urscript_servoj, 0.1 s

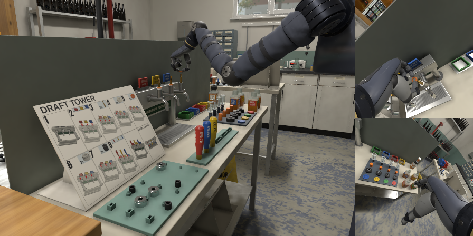R joints 110 94 -88 129 -99 78 -144, 420 -380 1226, 0 0 -100, 100 0 0, 96, tips 15 -12 123, 21 106 124, 4 106 125, -13 107 122, -28 104 102. L joints 52 4 -14 77 -3 -94 33, 699 195 1108, 2 -5 -100, -92 -39 0, 5, tips 18 -32 107, 18 -60 108, 6 -45 64, -10 -42 57, -22 -42 52. Torso joints 822. Base. Camera -282 1059 1233, 73 -63 -26, -65 -76 0
servoj([1.9213, 1.6352, -1.5397, 2.2456, -1.7227, 1.3543, -2.5143]) # right
rq_move(0) # right
set_thumb([0.015, -0.012, 0.123]) # right
set_index([0.021, 0.106, 0.124]) # right
set_middle([0.004, 0.106, 0.125]) # right
set_ring([-0.013, 0.107, 0.122]) # right
set_little([-0.028, 0.104, 0.102]) # right
servoj([0.8994, 0.0731, -0.2474, 1.3504, -0.0563, -1.6460, 0.5747]) # left
rq_move(242) # left
set_thumb([0.018, -0.032, 0.107]) # left
set_index([0.018, -0.060, 0.108]) # left
set_middle([0.006, -0.045, 0.064]) # left
set_ring([-0.010, -0.042, 0.057]) # left
set_little([-0.022, -0.042, 0.052]) # left
set_torso([0.822])
set_base([0.000, 0.000, 0.0000])

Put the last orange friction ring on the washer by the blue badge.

servoj([0.8955, 0.0733, -0.2413, 1.3502, -0.0503, -1.6435, 0.5749]) # left
rq_move(255) # left
set_thumb([0.018, -0.035, 0.105]) # left
set_index([0.019, -0.055, 0.106]) # left
set_little([-0.021, -0.041, 0.053]) # left
set_base([0.000, 0.000, -0.0002])
